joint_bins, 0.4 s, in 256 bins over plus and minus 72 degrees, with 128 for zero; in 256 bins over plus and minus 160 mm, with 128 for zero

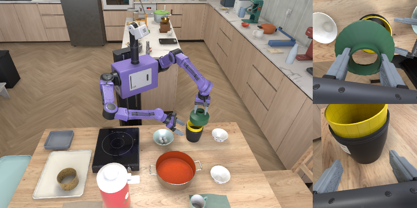R joints 80 26 78 99 19 36 52, 567 88 74, 57 63 -53, 74 -67 0, 94. L joints 135 -9 -2 60 34 -89 163, 626 179 239, 1 0 -100, -72 -69 0, 57. Torso joints 662. Base. Camera 1366 -676 1158, -65 44 -62, 55 84 1

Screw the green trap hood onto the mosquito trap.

128 128 128 128 128 128 128 254 128 126 129 128 129 128 130 127 128 128 128 128
